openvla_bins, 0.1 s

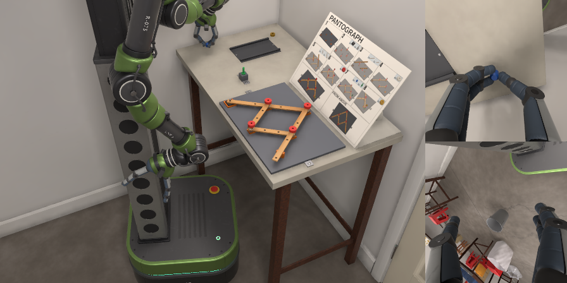R -221 161 1519, -48 73 49, 87 36 33, 126, tips 0 -75 146, 12 74 147, -12 74 147. L -25 -417 1920, 4 72 69, -100 2 5, 4, tips 0 11 145, 12 -10 146, -12 -10 147. Base. Camera 1869, -4 -73 -69

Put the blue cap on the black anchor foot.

128 128 128 128 128 128 255 128 128 128 128 128 128 128 128 128 128 128 128 128 128 128 0 128 128 128 128 128 128 128 128 128 128 128 128
